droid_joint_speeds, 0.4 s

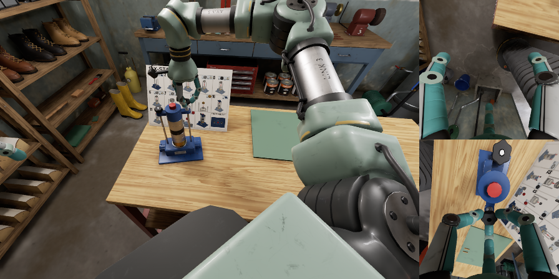R joints 112 39 -112 84 -104 102 -124, 558 -267 281, 0 0 -100, 68 -74 0, 23, tips 0 -19 146, 18 11 146, -16 9 146. L joints 119 44 -93 106 -109 125 -70, 438 216 395, 0 0 -100, 0 -100 0, 142, tips 0 82 147, 71 -41 147, -71 -41 147. Torso joints 427. Base. Head -35 48. Camera 92 -45 641, 55 -38 -74, -57 -82 0

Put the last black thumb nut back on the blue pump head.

[-0.02, 0.01, 0.00, 0.00, -0.01, -0.02, 0.00, 0.94, 0.000, 0.000, 0.000, 0.000, 0.000, 0.000, 0.000, 0.000, 0.000, 0.00, 0.00, 0.00, 0.00, 0.00, 0.00, 0.00, 0.00, 0.000, 0.000, 0.000, 0.000, 0.000, 0.000, 0.000, 0.000, 0.000, 0.000, 0.000, 0.000, 0.000, 0.00, 0.00]
